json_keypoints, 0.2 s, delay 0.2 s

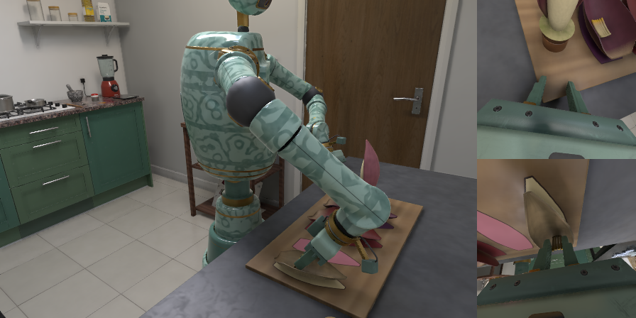R 223 -523 47, -51 30 -81, -49 -87 -1, 21. L 365 -71 27, 34 -55 -76, -85 -53 0, 40. Base. Camera 177 -1156 512, -14 93 -34, 99 13 -4
{"right": {"points": [284.8, -559.0, 143.3, 233.6, -505.3, 46.7, 213.4, -541.2, 46.3]}, "left": {"points": [324.0, -4.1, 117.8, 339.7, -86.4, 26.9, 390.6, -54.8, 26.8]}, "base": [0.0, 0.0, 0.000]}

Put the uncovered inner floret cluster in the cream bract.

{"right": {"points": [291.3, -563.6, 132.2, 240.7, -510.5, 35.1, 220.9, -545.5, 34.6]}, "left": {"points": [324.5, -4.5, 114.3, 339.4, -86.3, 22.7, 390.2, -54.6, 22.3]}, "base": [0.0, 0.1, 0.000]}
